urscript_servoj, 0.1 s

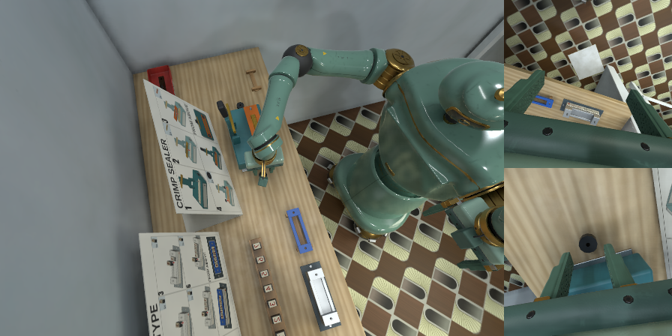R joints 125 25 -97 79 -115 110 -60, 649 -139 58, 0 0 -100, 97 -23 0, 42. L joints 156 55 -78 119 -107 153 -167, 381 239 278, 0 0 -100, 0 100 0, 110. Torso joints 92. Base. Camera 794 144 876, -13 -35 -93, -92 39 -2
servoj([2.1817, 0.4443, -1.6964, 1.3713, -2.0004, 1.9135, -1.0450]) # right
rq_move(157) # right
servoj([2.7165, 0.9617, -1.3659, 2.0731, -1.8646, 2.6735, -2.9124]) # left
rq_move(0) # left
set_torso([0.092])
set_base([0.000, 0.000, 0.0000])

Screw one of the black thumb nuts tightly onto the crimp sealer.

servoj([2.1748, 0.4440, -1.6963, 1.3718, -2.0023, 1.9075, -1.0410]) # right
set_base([0.000, 0.000, -0.0002])
